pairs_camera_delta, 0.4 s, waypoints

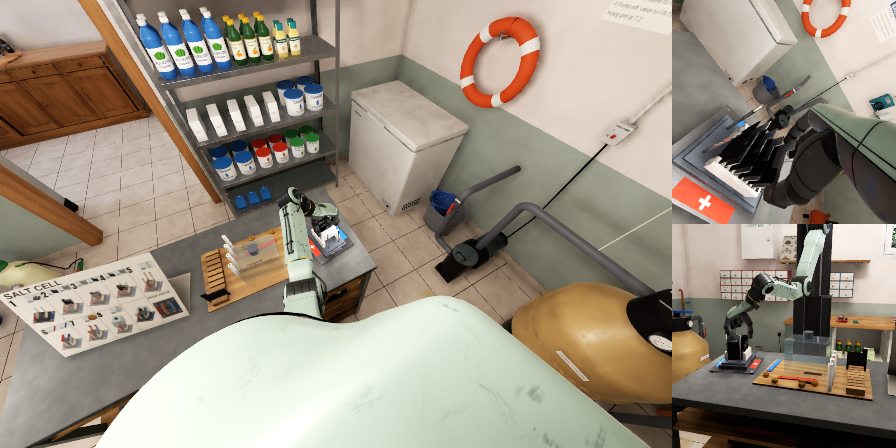R -34 17 974, 16 74 65, 81 -48 34, 51, tips 19 8 149, 20 103 150, 8 54 76, -14 52 67. Base. Camera 940, 0 -58 -82

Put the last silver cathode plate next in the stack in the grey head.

position x=+1 y=+11 z=+14 rotation rx=+0.1 ry=-0.1 rz=-0.1 grip=+1 thumb thumb_x=+0 thumb_y=-1 thumb_z=+0 index index_x=+0 index_y=+1 index_z=+0 middle middle_x=+0 middle_y=+0 middle_z=+0 ring ring_x=+0 ring_y=+0 ring_z=+0 | base forward=+0 left=+0 turn_left=+0.0
